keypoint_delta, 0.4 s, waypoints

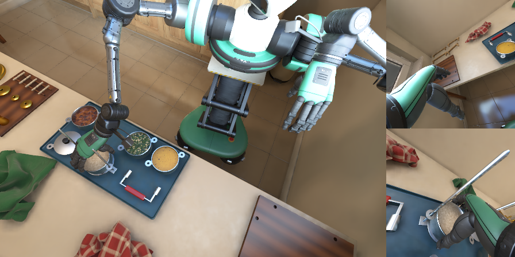R -297 670 230, -14 99 -9, -75 -16 -64, 96, tips 16 -14 122, 21 100 124, 4 100 125, -13 97 122, -28 93 108. L 298 412 303, 0 100 0, 30 0 95, 96, tips 15 12 123, 21 -106 124, 4 -106 125, -13 -107 122, -28 -104 102. Base. Camera 710, 7 87 49, 100 -7 0

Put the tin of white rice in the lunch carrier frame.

R500492499497499499503501504t499493497i500512497m500511498r501513498l500511495 L500500500500499500500499500 B500501500
